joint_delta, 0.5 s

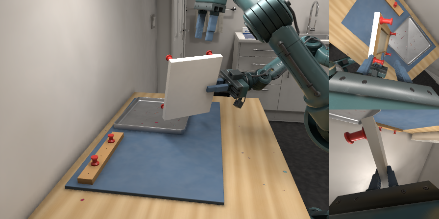R joints 107 2 -106 96 -25 -24 -64, 442 263 184, 32 95 -1, -90 31 -31, 18. L joints 149 28 -122 61 124 -116 93, 458 278 346, 6 15 -99, 94 -35 0, 58. Torso joints 253. Base. Camera -144 966 457, 70 -61 -36, -66 -75 0

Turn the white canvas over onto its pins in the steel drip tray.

R372522629500698537710483 L500500501500500498501500 B500500500
